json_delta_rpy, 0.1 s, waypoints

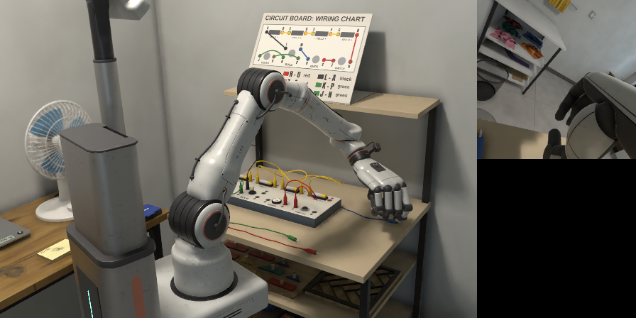R 631 -137 810, -7 -21 -97, -9 -97 22, 8, tips 24 46 155, 25 88 157, 9 61 105, -14 57 94, -30 56 85. Camera -537 -967 1519, 56 75 -34, 79 -61 -5

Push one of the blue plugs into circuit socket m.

{"arm": {"position": {"x": 20.0, "y": 15.1, "z": 5.8}, "rotation": {"roll": -8.1, "pitch": -12.3, "yaw": -16.4}, "thumb": {"thumb_x": -0.1, "thumb_y": 0.3, "thumb_z": -0.2}, "index": {"index_x": -0.1, "index_y": -1.0, "index_z": -0.9}, "middle": {"middle_x": -0.1, "middle_y": 0.2, "middle_z": 0.3}, "ring": {"ring_x": -0.1, "ring_y": 0.0, "ring_z": 0.1}, "little": {"little_x": 0.3, "little_y": 0.0, "little_z": 0.1}}}
